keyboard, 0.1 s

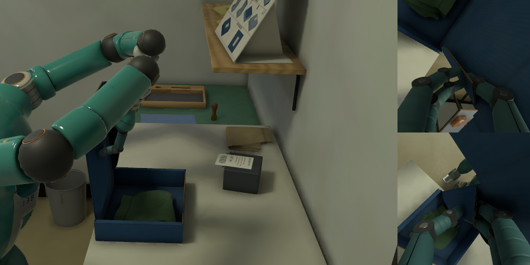R -220 515 967, -46 88 9, -68 -42 60, 0, tips 0 -8 145, 12 10 148, -12 5 147. L -222 513 1171, -46 89 -8, -70 -42 -58, 0, tips 0 10 146, 12 -12 146, -12 -4 146. Base. Camera 765, 2 43 90, 100 -4 0

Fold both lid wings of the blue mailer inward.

R> d1 s2 k1 e3 j1 thumb 0 -1 1 L> d1 w1 i1 q3 j1 x1 thumb 0 1 1 index 0 -1 1 middle 0 -1 0
